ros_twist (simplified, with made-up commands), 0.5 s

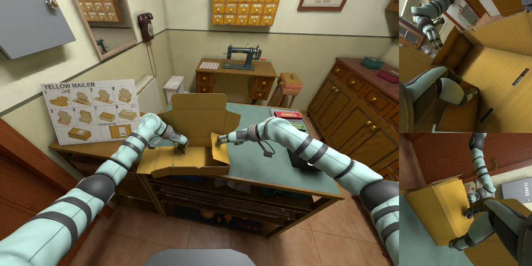R 527 -124 103, 45 21 -87, -6 98 20, 61, tips 12 2 105, 17 74 106, 4 77 105. L 555 72 26, 10 -14 -99, 8 99 -13, 0, tips 25 -31 102, 17 -35 103, 5 -28 99. Base. Head 0 40. Camera 116 -2 567, 72 0 -70, 0 -100 0

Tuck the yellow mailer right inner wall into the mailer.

right_twist: {linear: {x: -0.005, y: 0.012, z: -0.095}, angular: {x: -0.28, y: -0.14, z: -0.14}}
right_gripper: {position: 0.046}
right_thumb: {thumb_x: 0.002, thumb_y: 0.027, thumb_z: 0.001}
right_index: {index_x: -0.001, index_y: -0.024, index_z: -0.001}
right_middle: {middle_x: 0.000, middle_y: -0.010, middle_z: 0.000}
left_twist: {linear: {x: 0.000, y: 0.001, z: 0.000}, angular: {x: 0.00, y: 0.00, z: 0.00}}
left_gripper: {position: 0.000}
left_thumb: {thumb_x: 0.000, thumb_y: 0.000, thumb_z: 0.000}
left_index: {index_x: 0.000, index_y: 0.000, index_z: 0.000}
left_middle: {middle_x: 0.000, middle_y: 0.000, middle_z: 0.000}
cmd_vel: {linear: {x: 0.000, y: 0.000}, angular: {z: 0.000}}
head: {pan: 0.00, tilt: 0.00}
